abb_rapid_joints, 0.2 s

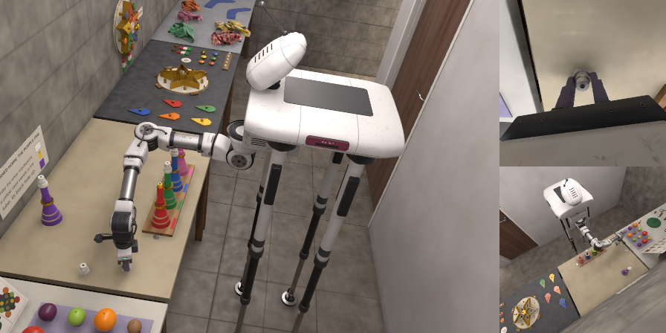R joints 3 93 -106 102 -90 74 -101, 587 358 30, 0 0 -100, 33 -94 0, 29. Torso joints 664. Base. Camera 197 1242 1301, 0 -77 -63, -99 -10 12
MoveAbsJ [3.5,93.3,-106.1,102.2,-90.1,73.7,-101.3], vmax, fine, tool0;
g_MoveTo 29.0;
Set_torso [663.8];
Set_base [0.0,0.0,0.0];

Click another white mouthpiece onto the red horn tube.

MoveAbsJ [3.5,93.3,-106.2,102.2,-90.2,73.7,-101.3], vmax, fine, tool0;
g_MoveTo 13.2;
Set_base [0.0,-0.2,0.0];
